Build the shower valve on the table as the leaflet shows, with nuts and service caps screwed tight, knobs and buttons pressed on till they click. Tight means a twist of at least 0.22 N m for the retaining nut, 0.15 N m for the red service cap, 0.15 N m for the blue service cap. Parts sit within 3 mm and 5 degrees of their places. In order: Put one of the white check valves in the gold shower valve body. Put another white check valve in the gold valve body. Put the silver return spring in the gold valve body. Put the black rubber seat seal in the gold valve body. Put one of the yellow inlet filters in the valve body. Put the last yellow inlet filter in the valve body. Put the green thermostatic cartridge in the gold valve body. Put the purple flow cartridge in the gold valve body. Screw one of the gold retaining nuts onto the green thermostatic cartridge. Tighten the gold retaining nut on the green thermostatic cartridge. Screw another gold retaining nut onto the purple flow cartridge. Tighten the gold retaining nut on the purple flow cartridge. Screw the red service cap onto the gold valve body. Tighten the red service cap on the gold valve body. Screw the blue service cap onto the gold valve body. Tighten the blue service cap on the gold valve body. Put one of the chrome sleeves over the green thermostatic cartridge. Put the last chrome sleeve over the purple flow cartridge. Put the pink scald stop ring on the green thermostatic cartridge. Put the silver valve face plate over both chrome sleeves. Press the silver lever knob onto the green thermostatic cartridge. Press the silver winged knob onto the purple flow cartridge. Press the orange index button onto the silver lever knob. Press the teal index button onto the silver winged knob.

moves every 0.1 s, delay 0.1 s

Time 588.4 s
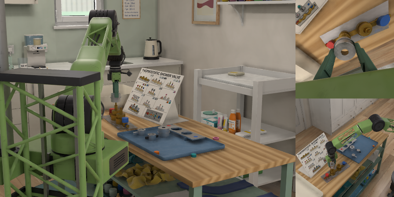C512 R453624857500600500520500402055e450516751

hold
R500502500
R500509499
R500518499
R500523500
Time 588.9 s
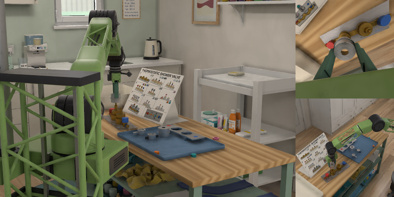C512 R453627857500600500520500402055e450518752

R500523500
R500518500
R500513500
R500508500
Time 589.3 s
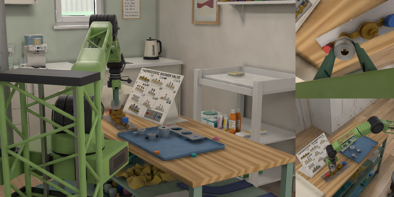C512 R453636857500600499520499402055e450523754

R500505500
R500504500
R500504500
hold
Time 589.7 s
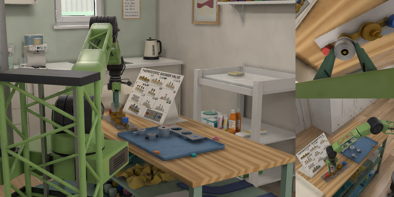C512 R453639857500600500520500402055e450524754

hold
hold
R500506500
R500512500
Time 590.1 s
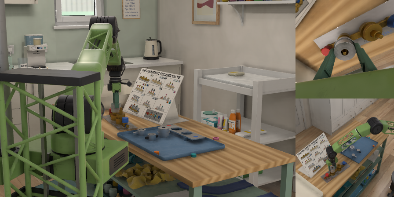C512 R453639857500600500520500402055e450524754

R500512500
R500508500500500500510
R500503500500500500506
hold
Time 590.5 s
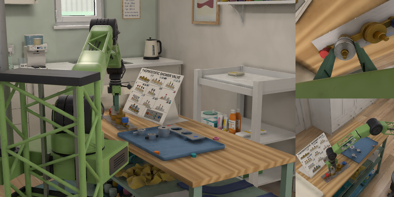C512 R453643857500600500520500402061e450527755

R500500500
hold
hold
R500487500
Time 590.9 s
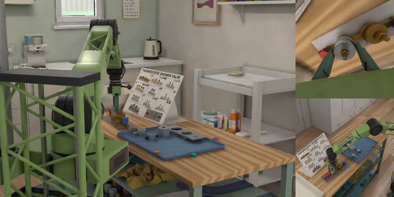C512 R453644857500600500520499402061e450527755

R501472498500499500500
R506456491501497500500
R514452483500495500503
R525461469500494500500
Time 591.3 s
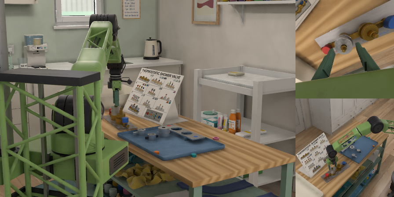C512 R455630855500600500523500403061e451513750

R533478458500493500505
R538492451499493500500
R538501450499493500500
R539507451499492500500
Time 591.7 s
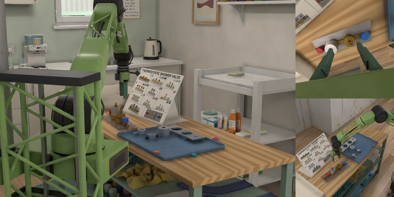C512 R470622836500600500533500406068e461494738

R539507450499492500500
R539507450500492500500
R539507451500492500500
R539507450499492500500
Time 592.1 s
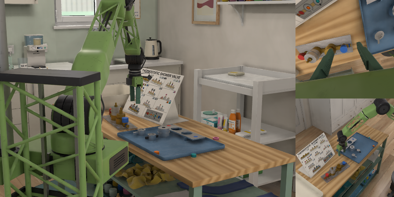C512 R487625815500600501545501411068e472484729

R539507450499492500500
R539508450499492500500
R539508451499493500500
R537512453499493500500
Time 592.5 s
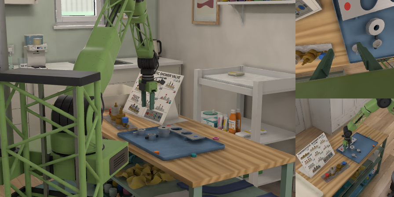C512 R504629794500600500555500417068e484477721

R535515455500494500500
R528520464500495500500
R520524474499496500500
R510524487
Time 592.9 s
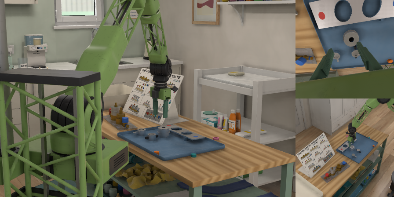C512 R518636776499600501562501422068e495477717

R504519496500499499500
R500511499
hold
hold
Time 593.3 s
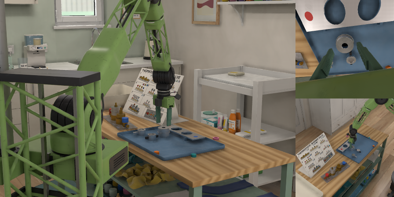C512 R519643774500600500563500423068e496480719

hold
R501508500
R501515500
R501517500
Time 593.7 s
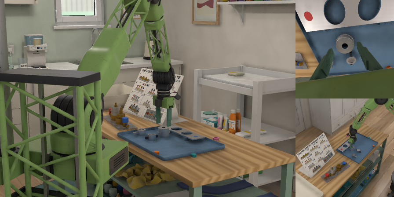C512 R519645774500600500563500423068e497483721

R500514500
R500511500
R500508500
R500503500
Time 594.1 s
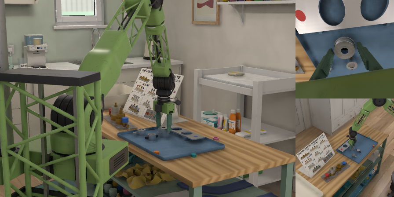C512 R520651774500600500563500422068e498486723

R500501500
R500501500500500500478
hold
hold
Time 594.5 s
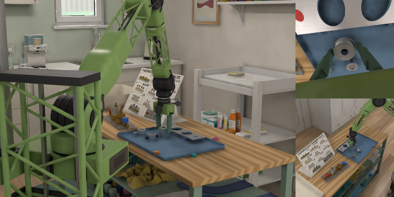C512 R519651774500600500563500422061e498486723

hold
hold
hold
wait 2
R498487502500499500500
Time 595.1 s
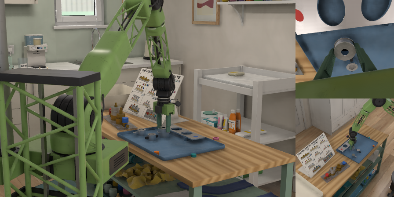C512 R519651774500600500563500422055e498486723

R495474506
R483466517500498500500
R472468531500496500500
R464473540499495500500
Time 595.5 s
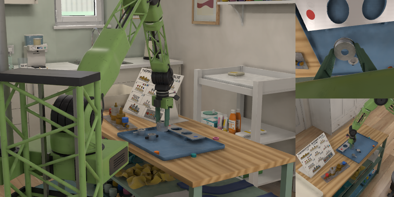C512 R515641779500600500565500424055e490480721

R461478543500495500500
R460482544500495501500
R460483544500495501500
R460483544501495500500
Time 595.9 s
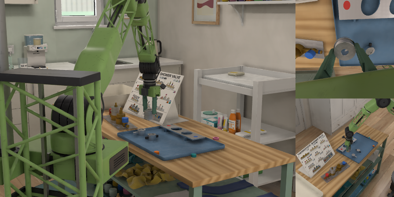C512 R498631798500600499571500429055e477481726

R459483545501495500500
R459483545500494500500
R460484545500494500500
R460487543501495500500
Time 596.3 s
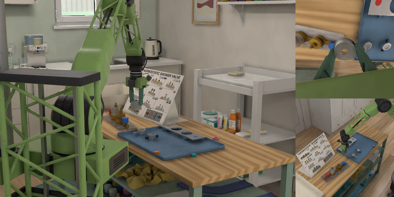C512 R480624817500600499576499436055e465486732

R461490541501496500500
R467500536500497500500
R475509528500497501500
R486514516
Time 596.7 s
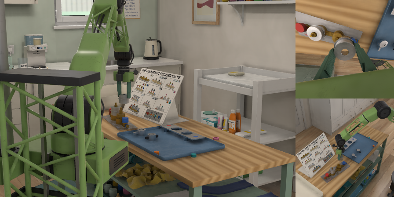C512 R464621834500600499580499440055e456495739

R495515506
R499510501
R500504500
hold
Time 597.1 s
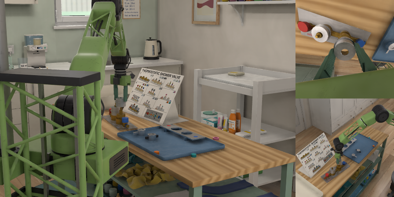C512 R462627836500600500581500441055e455498741

hold
R500508500
R500516500
R500521500
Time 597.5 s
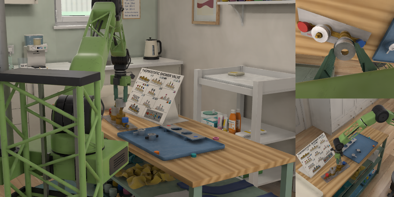C512 R462629836500600500581500441055e455500742

R500518500
R500514500
R500511500
R500507500
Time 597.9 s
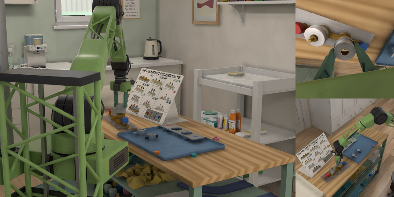C512 R462636836500600500581500441055e455504744

R500504500
R500504500
R500504500
R500503500
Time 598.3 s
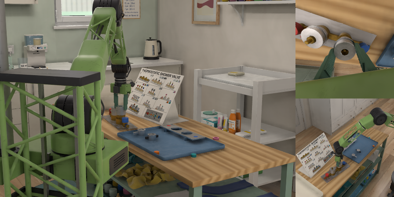C512 R462638836500600500581500441055e455505745

hold
hold
R500506500
R500511500
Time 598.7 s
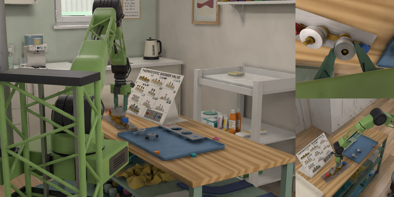C512 R462639836500600500581500441055e455506745

R500512500
R500508500500500500510
R500503500500500500506
hold
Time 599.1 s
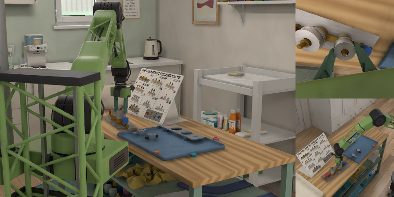C512 R462644836500600500581500441060e455508747

hold
R500500500
hold
hold
R500488500
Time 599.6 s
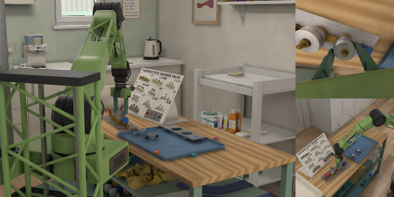C512 R462643836500600500581500441061e455508747

R502474499
R511461494500502500500
R522459487500504500493
R536469478500505500500
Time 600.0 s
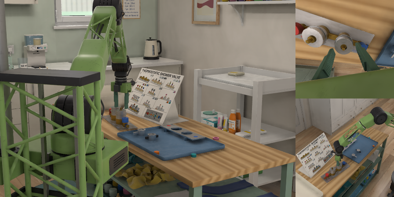C512 R465631835500600500580500439061e458498741

R546484472500505500480
R551499470500506500500
R552505469500506500500
R552508468499506500500
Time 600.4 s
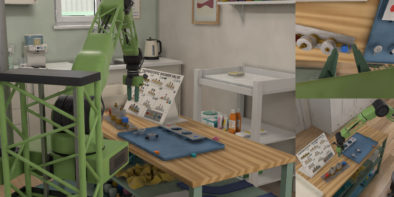C512 R485626823500600500574501433039e471489733

R552508468499507500500
R552508469500507499500
R552509469500507499500
R551510469500507500500
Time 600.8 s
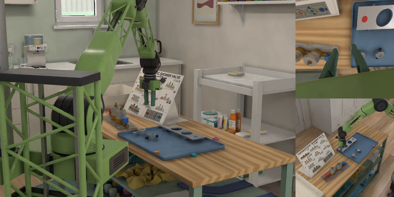C512 R507629809500600500567500426039e486487728

R551509469500507500500
R552508469499506500500
R552508469499506500500
R552509469500507500500
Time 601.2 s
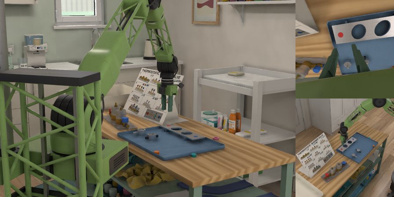C512 R530633796499600500559500420039e501486722

R551508468500507499500
R551509468500507499500
R551509469500507500500
R552509469500506500500
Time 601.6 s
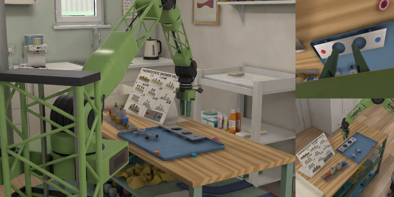C512 R552637783500600500550500414039e516488715

R552511470500505500500
R549514471500505500500
R545518473499505499500
R535523479499504499500
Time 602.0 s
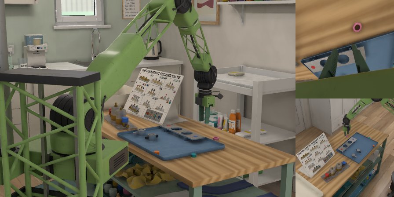C512 R574643770499600500543501410039e532492709

R523527486500503500500
R512524493500502500500
R504517497
R500509500
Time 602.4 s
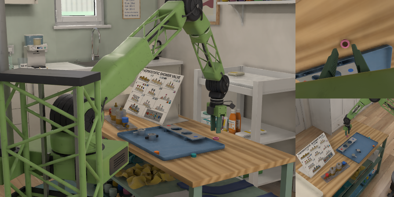C512 R583653765499600500540500408039e538500709

R500503500
hold
hold
R501508500
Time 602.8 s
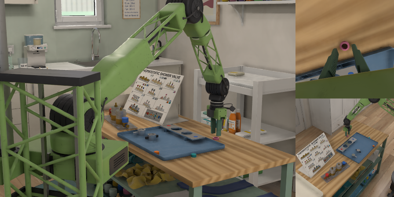C512 R583654765500600500540500408039e538500709

R502514500
R501515500
R500509500
R500504500
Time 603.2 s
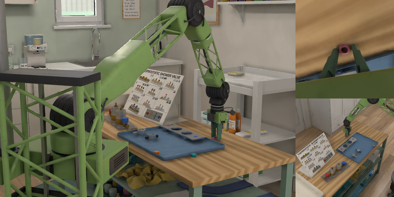C512 R583660765500600500540500408039e540504711

hold
R500500500
R500500500500501500481
hold
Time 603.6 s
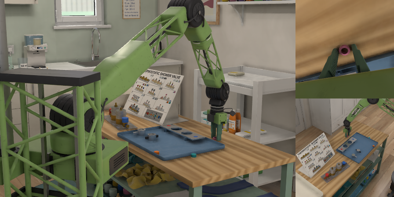C512 R583660765500600500539500408035e540504711

hold
hold
hold
hold
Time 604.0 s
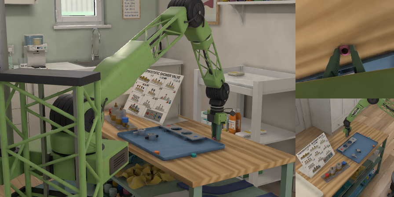C512 R584660765500600500539500408029e540504711

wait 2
R499487501500499500500
R495475504500498500500
R482467513500497500500
R469469523500496500500
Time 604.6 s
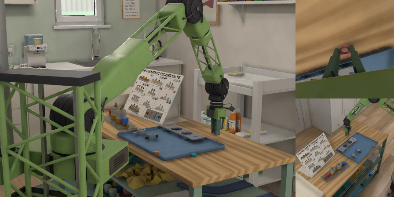C512 R580651767500600500541500409029e536498710

R458474531500495500500
R453481533500494500500
R452488535500494500500
R452489535500493500500
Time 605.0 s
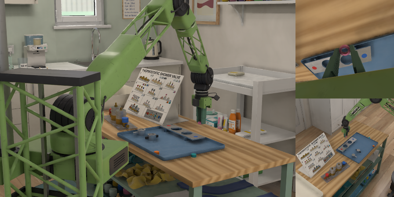C512 R561642781500600500549500413029e521492716

R452490535500493500500
R451490536500493501500
R451490536500493501500
R452490535500493500500
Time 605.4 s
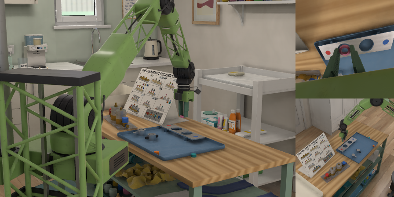C512 R540638796500600499558500418029e506491724

R452491535500493500500
R451491535500492500500
R451490536501492500500
R451490535501493500500
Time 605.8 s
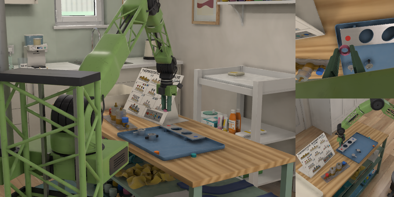C512 R518633811500600500567499426029e491492730

R452490535500493501500
R452490536500492501500
R452490536500492500500
R451489535501493500500
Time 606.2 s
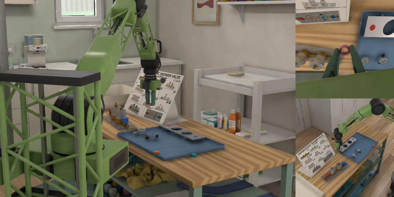C512 R497629826500600499575499434029e477496737

R451490536501493500500
R452490535500493500500
R452491536500494500500
R452492535500494501500
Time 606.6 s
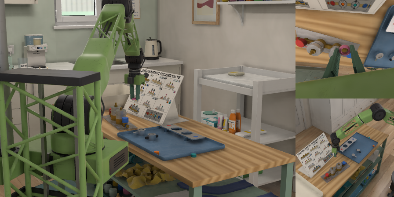C512 R476624842500600500581499441029e463503743

R452496534500494501500
R455501533501495500500
R464511527501496500500
R475518518500497500500
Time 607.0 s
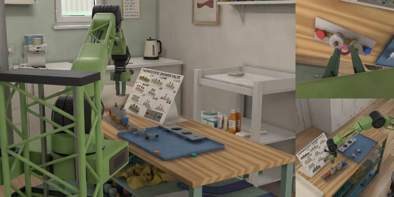C512 R457625855500600500585500448029e452515750

R488520510500498500500
R495517504
R499509500
hold
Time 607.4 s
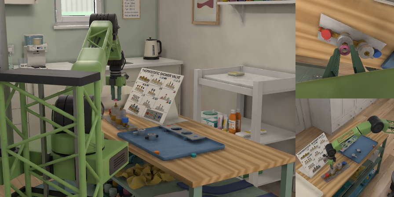C512 R454632858500600499586500449029e450521753

hold
hold
R500508500
R499514499
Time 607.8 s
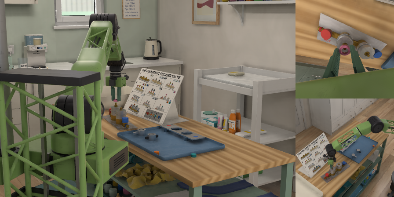C512 R454633858500600500586500449029e450521753

R499514500
R500509500501499500500
R500505500501495500500
R500503500500492500500
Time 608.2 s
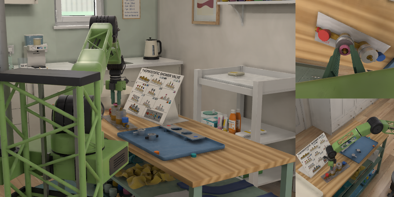C512 R454638857500600500588500452029e450523754

R500502500500490500500
R500502500500490500500
R500501500500490500500
R500502500500490500500
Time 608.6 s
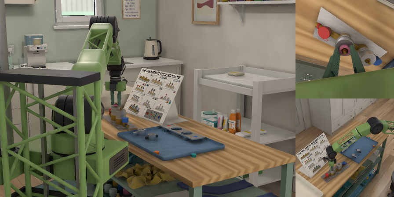C512 R453638857500600500594500466029e450524754

R500504500500492500500
R500505500500495500500
hold
hold
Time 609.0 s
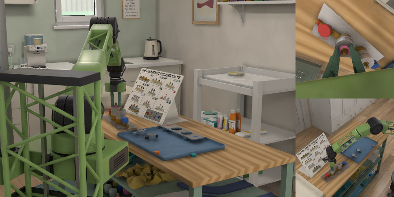C512 R453640857500600500596500474029e450524754

hold
hold
R500501500500500500510
R500501500500500500506
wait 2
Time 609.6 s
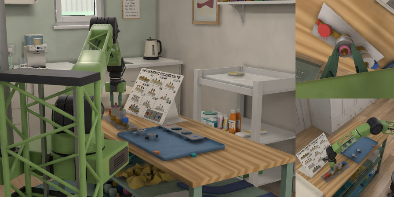C512 R453640857500600500596500474035e450525754

hold
hold
R501488500500499500500
R503474498500498500500
R513463489500495500500
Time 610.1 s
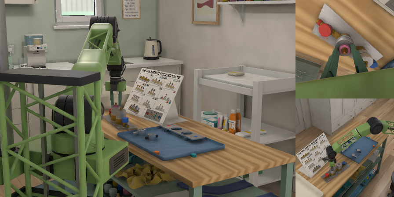C512 R454635857500600500597500475035e450521753

R524464479500492500525
R536475469500491500500
R542488462500490500540
R545500460499489500540
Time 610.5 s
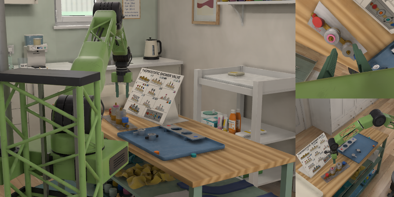C512 R468624845500600501599500488058e458504744

R546505459499489500528
R546508460499489500500
R545507460500488500500
R545507460500488500500
